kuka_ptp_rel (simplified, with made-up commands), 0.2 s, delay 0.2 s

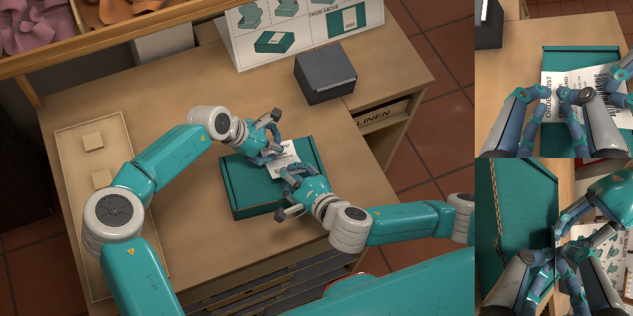R joints 36 17 -60 122 -16 -89 116, 444 -18 100, 87 20 -45, 43 -74 51, 4, tips 0 -8 123, 10 0 122, 0 9 122, -8 0 123. L joints 87 33 -91 73 -50 44 -103, 519 -13 92, -5 -63 -77, -75 -49 45, 23, tips 0 13 123, 14 0 123, 0 -23 127, -21 0 126. Torso joints 466. Base. Camera -1 225 1168, 43 -13 -89, -33 -94 -2

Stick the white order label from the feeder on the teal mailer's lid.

R: PTP_REL {A1 -0.05, A2 0.11, A3 0.05, A4 0.05, A5 0.05, A6 0.09, A7 0.02}
R: GRIP(0.0)
R: SET_index({index_x 0.0, index_y -1.0, index_z 0.3})
R: SET_middle({middle_x -1.0, middle_y 0.2, middle_z 0.1})
L: PTP_REL {A1 -1.84, A2 2.79, A3 0.25, A4 1.82, A5 -0.42, A6 0.03, A7 -1.72}
L: GRIP(15.1)
L: SET_middle({middle_x 0.0, middle_y 7.8, middle_z -2.6})
L: SET_ring({ring_x 0.9, ring_y 0.0, ring_z -0.3})
